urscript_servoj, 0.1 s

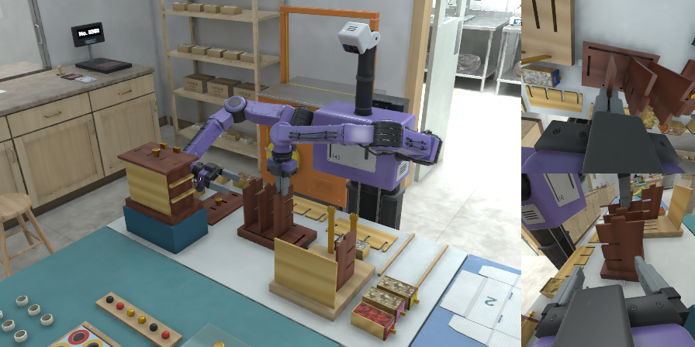R joints 131 79 23 85 31 -120 -79, 386 -365 158, -26 93 -25, 96 27 0, 94. L joints 117 -2 78 86 89 96 -128, 398 -119 206, 0 0 -100, -2 -100 0, 8. Torso joints 715. Base. Camera 1616 731 1009, -71 -55 -44, -60 80 -3
servoj([2.2794, 1.3746, 0.3931, 1.4907, 0.5491, -2.0983, -1.3772]) # right
rq_move(0) # right
servoj([2.0475, -0.0369, 1.3589, 1.4976, 1.5595, 1.6795, -2.2345]) # left
rq_move(234) # left
set_torso([0.715])
set_base([0.000, 0.000, 0.0000])

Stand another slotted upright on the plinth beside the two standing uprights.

servoj([2.2669, 1.3619, 0.3945, 1.4804, 0.5624, -2.1021, -1.3835]) # right
servoj([2.0118, -0.0456, 1.3371, 1.4995, 1.5431, 1.6448, -2.2141]) # left
rq_move(255) # left
set_base([0.000, 0.000, -0.0001])
